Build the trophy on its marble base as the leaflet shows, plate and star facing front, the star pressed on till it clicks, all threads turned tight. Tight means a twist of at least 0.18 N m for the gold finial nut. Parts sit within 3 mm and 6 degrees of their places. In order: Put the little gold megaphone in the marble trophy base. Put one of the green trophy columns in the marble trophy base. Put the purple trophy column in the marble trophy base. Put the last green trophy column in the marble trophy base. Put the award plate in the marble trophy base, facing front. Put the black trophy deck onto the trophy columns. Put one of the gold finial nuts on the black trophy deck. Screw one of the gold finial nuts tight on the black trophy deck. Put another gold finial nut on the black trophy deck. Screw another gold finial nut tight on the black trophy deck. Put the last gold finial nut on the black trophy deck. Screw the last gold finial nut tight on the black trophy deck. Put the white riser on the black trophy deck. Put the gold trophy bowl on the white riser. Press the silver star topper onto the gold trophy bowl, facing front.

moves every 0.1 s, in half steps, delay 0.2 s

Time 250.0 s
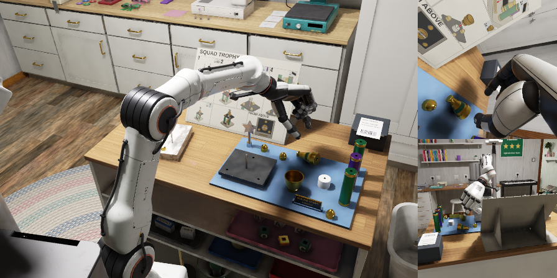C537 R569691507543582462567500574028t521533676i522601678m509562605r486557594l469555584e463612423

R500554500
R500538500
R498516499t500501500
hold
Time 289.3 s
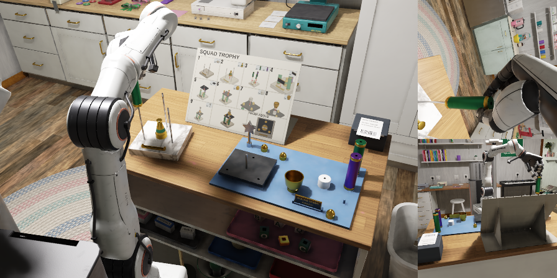C537 R430644536502583556400497507011t522545676i522590677m510564589r486560580l469560572e441603402

hold
hold
R498518499
R498538499
R500558500
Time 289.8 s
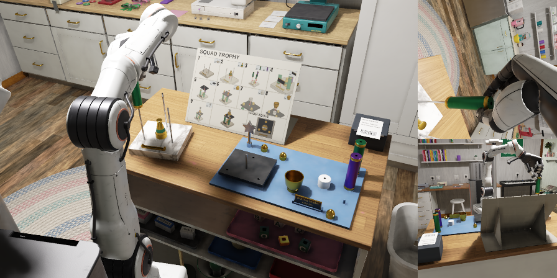C537 R430645536502583556400497507011t522545676i522590677m510564589r486560580l469560572e441602401

R501566498
R501572498
R500572500
R500572500
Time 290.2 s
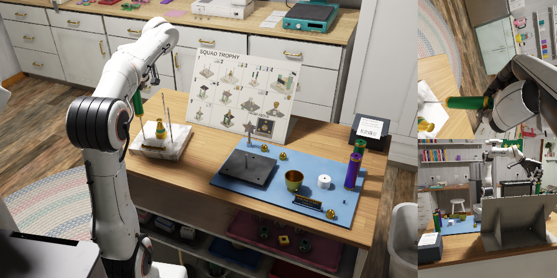C537 R430658536502583555400497507011t522545676i522590677m510564589r486560580l469560572e441602401

R501572498
R501566498
R501558498
R501542498
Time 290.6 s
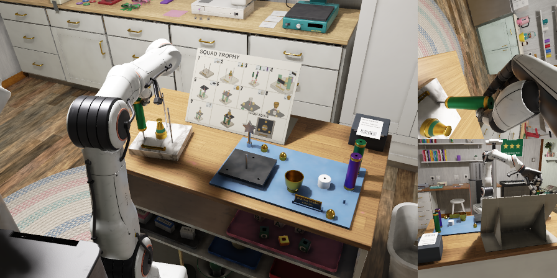C537 R430673536502583556400497507011t522545676i522590677m510564589r486560580l469560572e442603402

R500528500
R500514500
hold
R499502497
